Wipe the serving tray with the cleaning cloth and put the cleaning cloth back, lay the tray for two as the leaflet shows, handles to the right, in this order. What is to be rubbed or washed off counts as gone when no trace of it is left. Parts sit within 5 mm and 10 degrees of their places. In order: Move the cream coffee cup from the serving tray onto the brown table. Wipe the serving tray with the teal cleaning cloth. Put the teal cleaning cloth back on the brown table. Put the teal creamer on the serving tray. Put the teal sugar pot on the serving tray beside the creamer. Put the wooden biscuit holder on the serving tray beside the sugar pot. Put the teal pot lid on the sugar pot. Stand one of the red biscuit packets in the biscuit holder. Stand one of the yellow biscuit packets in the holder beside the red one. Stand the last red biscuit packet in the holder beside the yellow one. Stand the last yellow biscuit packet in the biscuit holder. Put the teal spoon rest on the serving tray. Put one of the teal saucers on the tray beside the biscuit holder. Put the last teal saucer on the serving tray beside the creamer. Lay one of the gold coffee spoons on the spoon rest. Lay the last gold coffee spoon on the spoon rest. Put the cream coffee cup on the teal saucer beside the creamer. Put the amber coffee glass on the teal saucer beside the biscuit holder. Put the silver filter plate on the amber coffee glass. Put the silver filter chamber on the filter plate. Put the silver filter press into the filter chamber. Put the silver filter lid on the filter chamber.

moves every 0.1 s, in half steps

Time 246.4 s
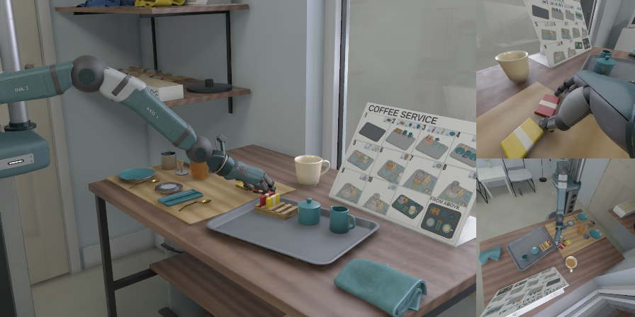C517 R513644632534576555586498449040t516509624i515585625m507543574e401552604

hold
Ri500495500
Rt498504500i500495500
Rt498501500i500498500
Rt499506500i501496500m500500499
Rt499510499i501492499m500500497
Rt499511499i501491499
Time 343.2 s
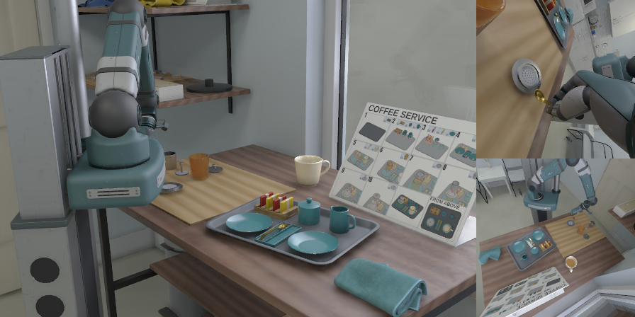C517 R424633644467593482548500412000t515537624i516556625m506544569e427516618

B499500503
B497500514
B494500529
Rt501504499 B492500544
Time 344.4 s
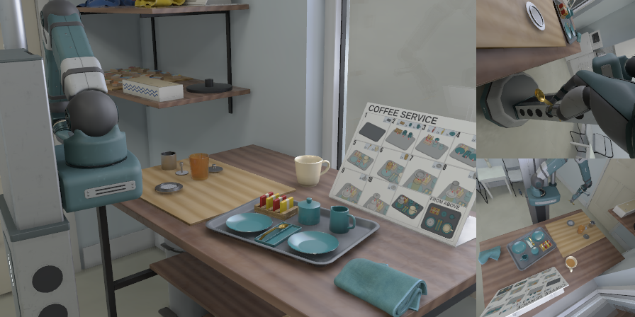C517 R369633635479593469582500442000t516537624i516556625m506544569e384517614

R503500500 B492500543
B494500528
B497500512
R503500500
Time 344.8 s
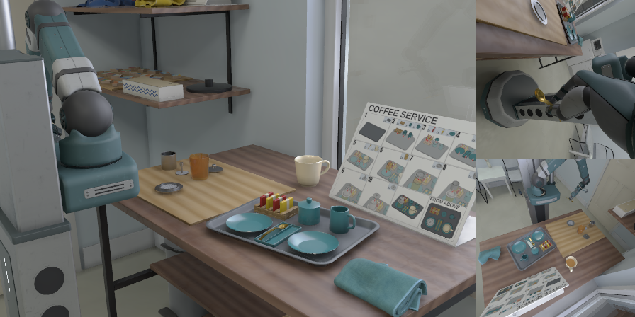C517 R361633631481593468585500448000t516537624i516556625m506544569e376517610

R504500501
hold
hold
hold
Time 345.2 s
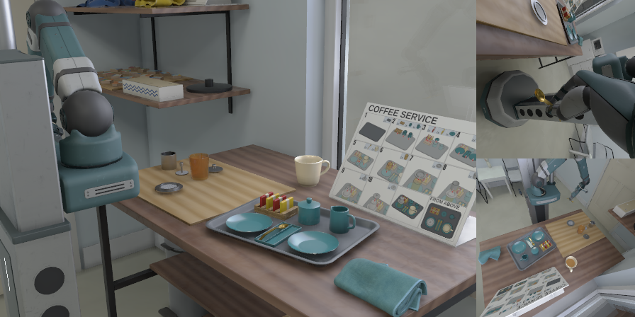C517 R361633632480593468585500448000t516537624i516556625m506544569e377516611

hold
R506468503501502501500
R516438509502502504500
R546434527505506513500
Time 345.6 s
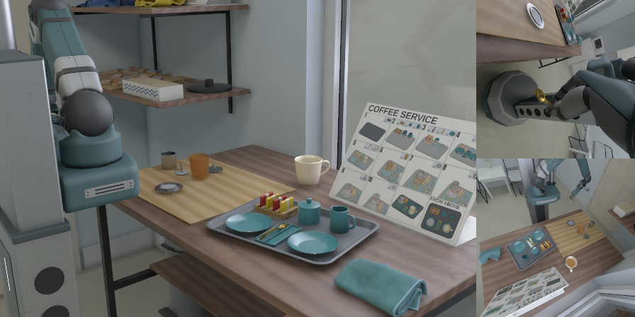C517 R364625633478592469585503447000t516537624i516556625m506544569e379512608

R575452543509512519500
R597474552514514524500
R605492546516512523500
R607500537521512522500
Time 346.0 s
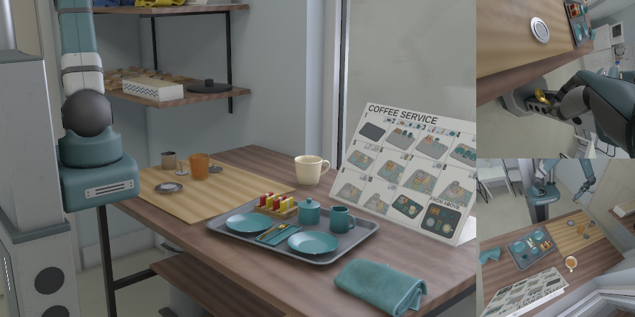C517 R384620644459589481577522440000t516537624i516556625m506544569e396504607

R607500532522512518500
R610500526523512516500
R610502523523510513500
R609502515526510510500
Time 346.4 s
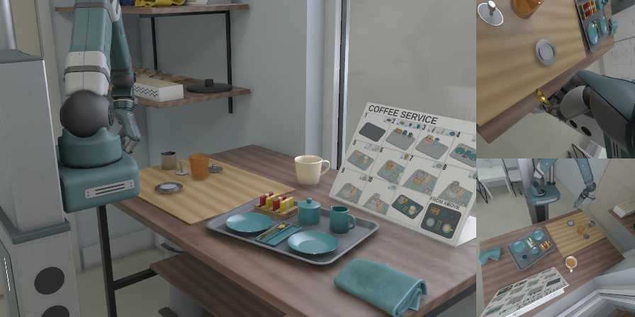C517 R408620650448585499568541439000t516537624i516556625m506544569e411499603

R609502509526510508500
R609500500526510505500
R607500493526508502500
R607502485525508499500
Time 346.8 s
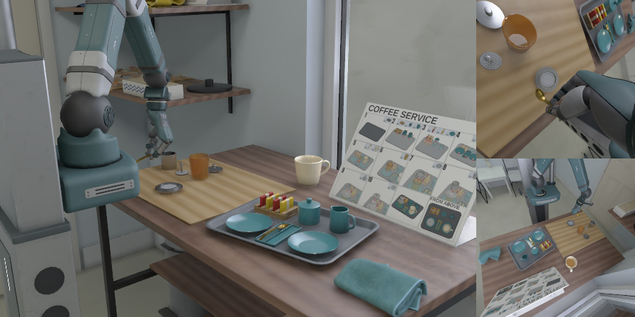C517 R432620650446582518563554444000t516537624i516556625m506544569e423496597

R607502479525508496500
R607502474525508493500
R605500467525506491500
R605500458524506489500
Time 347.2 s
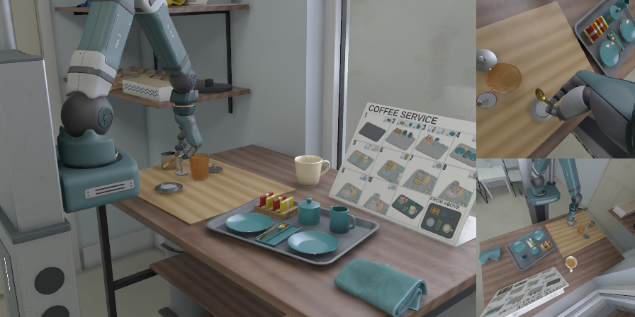C517 R455620644451580534563560451000t516537624i516556625m506544569e432493589

R603500451521506487500
R601502444519508485500
R598502439516508482500
R595502430515506481500
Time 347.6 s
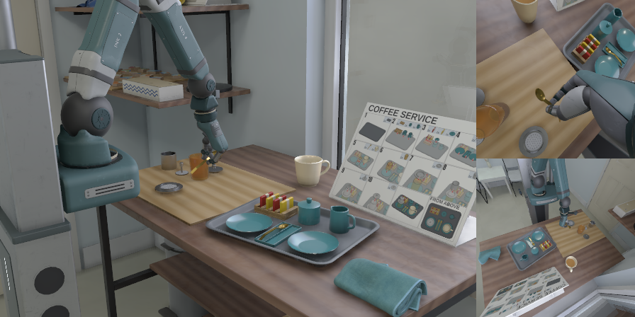C517 R476620633462580547567559455000t516537624i516556625m506544569e437491581

R592500425513506480500
R588500418511506477500
R585500412509506476500
R580500405508506474500
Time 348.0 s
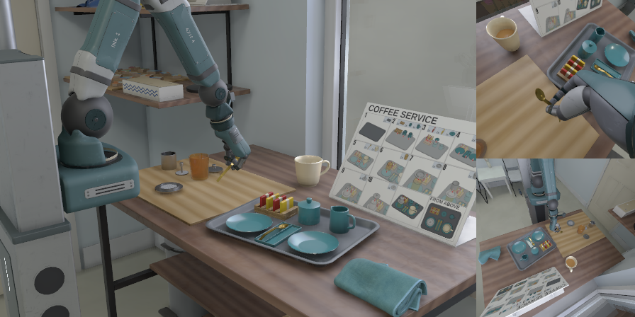C517 R494620617476581554574551457000t516537624i516556625m506544569e441490573

R574500400505508474500
R567502396500508473500
R560502392498508473500
R554500389496508472500
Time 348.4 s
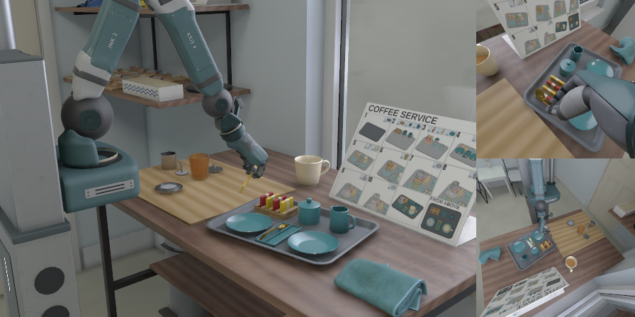C517 R507620597494583555580537453000t516537624i516556625m506544569e444490565

R551500386493510472500
R547502385492510473500
R544502385488510475500
R537500384485510475500
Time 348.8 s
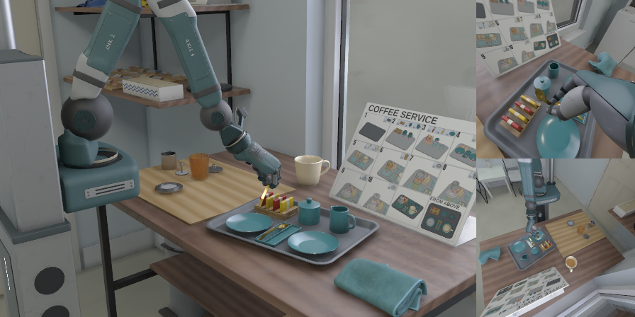C517 R517620574513586550582519446000t516537624i516556625m506544569e448491558

R531502384485510475500
R519512392485510478500
R507520408485508484500
R497518442490506490500
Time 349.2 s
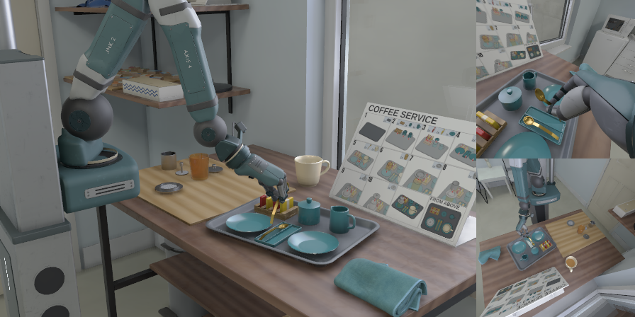C517 R521622554528587540580502440000t516537624i516556625m506544569e453493551

R495512473
R495508490
R496506496499500499500
hold
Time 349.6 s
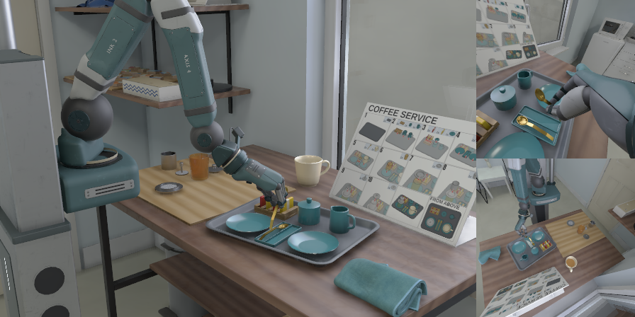C517 R520624553529587539579500439000t516537624i516556625m506544569e456495549

hold
hold
R498522496501502499500
R498542493501504496500
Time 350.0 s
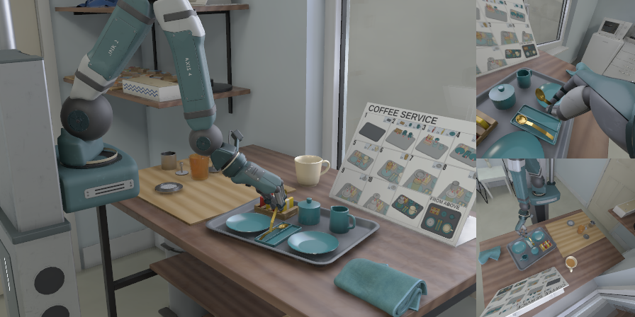C517 R519627552531587539579499438000t516537624i516556625m506544569e458496549

R501542493501504496500
R501532499
R504526507501500496500
R510528512504500496500
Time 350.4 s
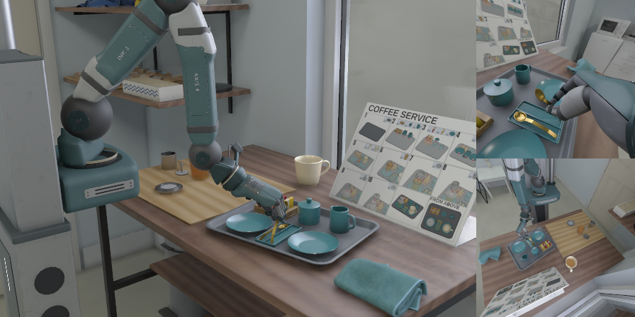C517 R520633552533586539578498438000t516537624i516556625m506544569e467502548

R516532518506500497500
R516534521507500496500
R515534519505500494500
R510532515504500496500
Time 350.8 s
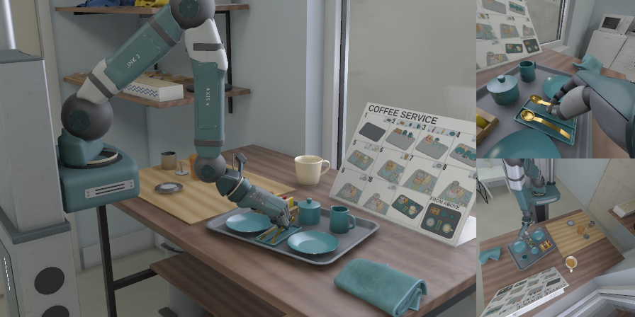C517 R524640556536583543578498438000t516537624i516556625m506544569e475510550

R506520508
R502508504
hold
hold
Rt500502500
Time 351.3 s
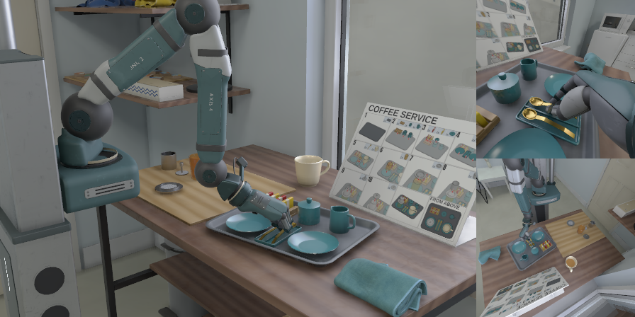C517 R524642557536583543578498438000t516537624i516556625m506544569e478513550

Rt500501500i500499500
Rt500499500i500501500
Rt500497500i499504500
Rt500496500
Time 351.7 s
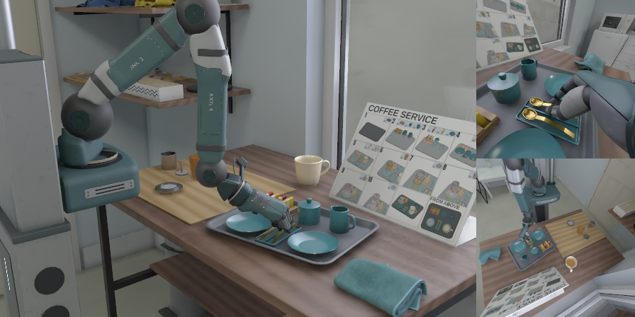C517 R524642557536583543578498438000t516536624i516557625m506544569e478513550

hold
Rt500499500i500503500m500500502
Rm500499503
Rm500499504
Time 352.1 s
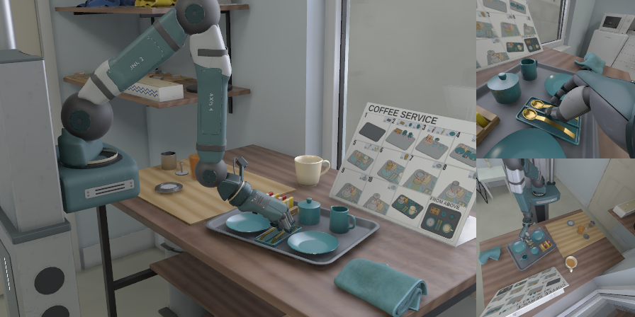C517 R524642557536583543578498438004t516533624i516560625m507544570e478513550

Rt500499500m500500502
Rm500500502
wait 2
R504502507501500501500
R508504512503498503500m500501501
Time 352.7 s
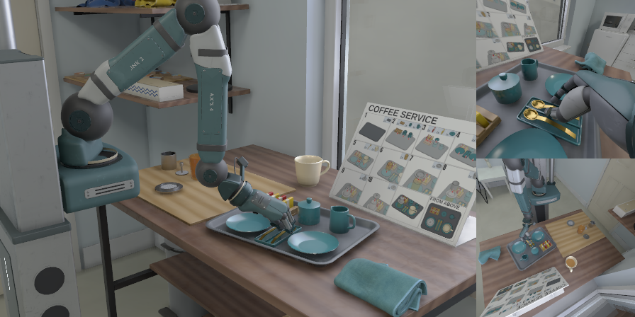C517 R525642558536582544578499438005t515532624i516561625m507543573e478513550

R507506510
R503506503t499500500
R504506498499500501500
R506506497
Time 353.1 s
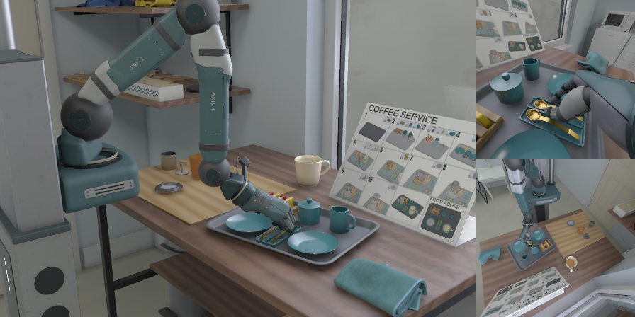C517 R526643559535583544579500438005t517532624i516561625m507544574e478513551

R504504496499500501500
Rt497500500
hold
hold
R503494500t496501500
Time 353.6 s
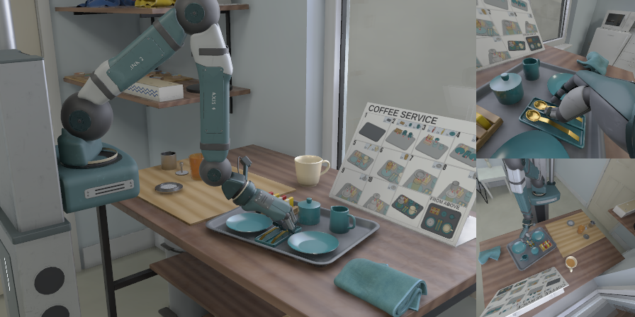C517 R526643559534583544579500438006t517532624i516561625m507544574e477513551

R503484503501500499500t495494500i499506500
R503486511504500496500t498481500i499518500
R502494518505500494500t501476500i499524500
R504500520505500494500i500519500
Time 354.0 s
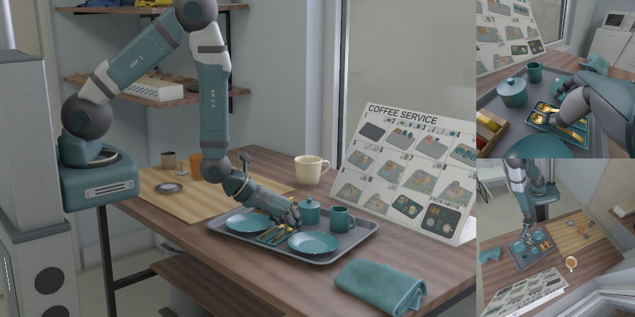C517 R527640561537581546579500438034t514513625i515581626m507544575e477512552

R505500521507500496500
R505500521507500496500t501496500
R505500521507500496500
R505502521505500494500
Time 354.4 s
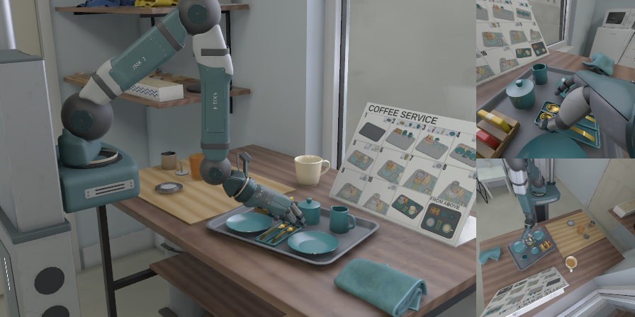C517 R528640566539577550579500438043t515507625i515586626m507544575e478513555

R504502523507500496500
R502502518507500496500
R503500514
hold
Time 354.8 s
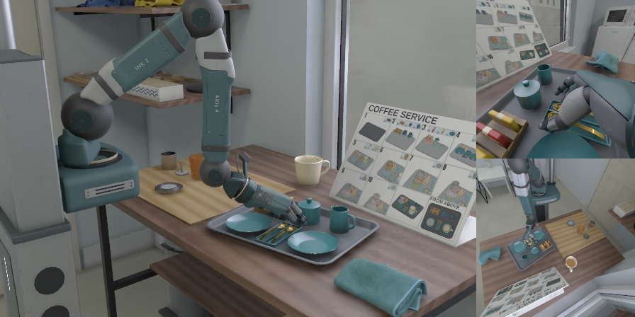C517 R529640569541574553579500438043t515507625i515586626m507544575e479515557

R502500504501500499500
R500500503
hold
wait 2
R500510500499498501500
